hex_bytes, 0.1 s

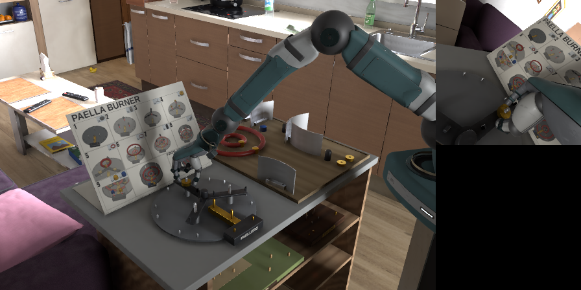R -87 687 1089, 0 100 0, -94 0 33, 19, tips 15 24 124, 15 71 125, 7 44 70. Base. Camera 751, 0 46 89, 100 -1 0

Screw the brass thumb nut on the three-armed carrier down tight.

800800800800800800D7B7AE8298008487D9800800800800800800800
